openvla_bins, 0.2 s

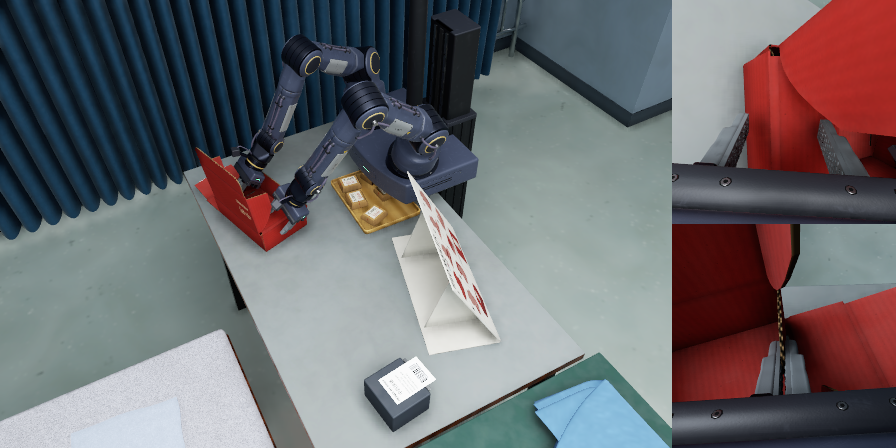R -333 -92 1935, -56 77 31, -50 -61 62, 3. L -176 -10 1797, -47 51 72, -55 -81 21, 66. Base. Camera 2132, -6 -69 -72

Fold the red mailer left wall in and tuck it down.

127 128 129 128 128 128 0 127 133 133 114 128 125 153 128 128 128
